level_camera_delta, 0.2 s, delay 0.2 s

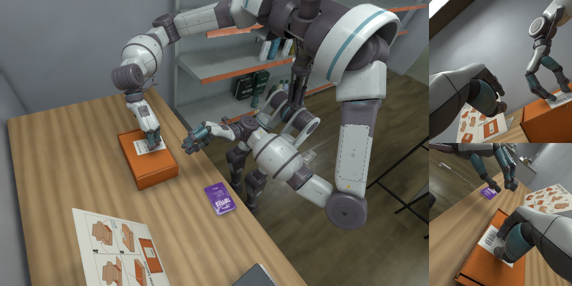R -159 687 620, -1 100 1, 55 1 -84, 27, tips 21 34 153, 30 81 155, 6 82 154. L -2 620 539, -72 50 -48, 41 86 29, 17, tips 21 -39 153, 30 -76 155, 6 -77 154. Base. Camera 1562, 10 73 68, 99 -14 0

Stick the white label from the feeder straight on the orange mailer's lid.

R503503503501500500501t500500500i501502500m500500501 L500500500500500500501t500500500i500500500m500500500 B500500500
